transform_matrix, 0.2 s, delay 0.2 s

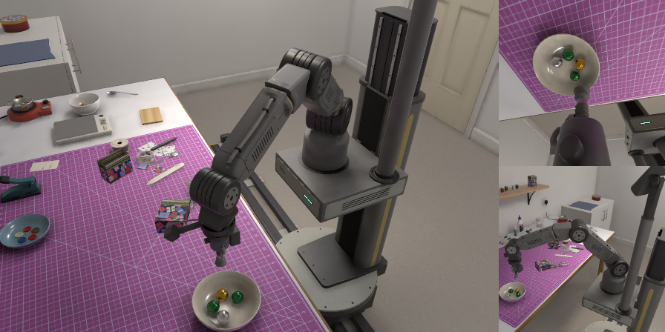R 541 328 120, 0 0 -100, -1 -100 0, 40. Base. Camera 716 873 792, -33 -74 -59, -91 42 -1
matrix: 1.000 -0.012 0.004 0.541 -0.012 -1.000 0.002 0.328 0.004 -0.002 -1.000 0.120; gripper: 0.040
base: 0.000 0.000 0.000

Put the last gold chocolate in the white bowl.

matrix: 1.000 -0.012 0.003 0.543 -0.012 -1.000 0.002 0.332 0.003 -0.002 -1.000 0.052; gripper: 0.000
